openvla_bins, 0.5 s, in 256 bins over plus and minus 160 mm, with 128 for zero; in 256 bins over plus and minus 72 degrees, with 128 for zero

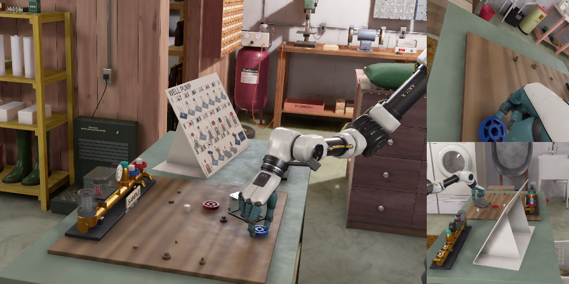R 113 212 1343, -5 96 28, -66 18 -72, 26, tips 15 17 125, 15 73 126, 7 44 74, -10 40 66, -22 38 59. Base. Camera 1482, 4 -96 -28

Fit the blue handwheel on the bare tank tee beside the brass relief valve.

129 100 120 128 128 128 23 129 141 125 130 115 124 128 128 124 128 128 124 129 129 125 128 128 128
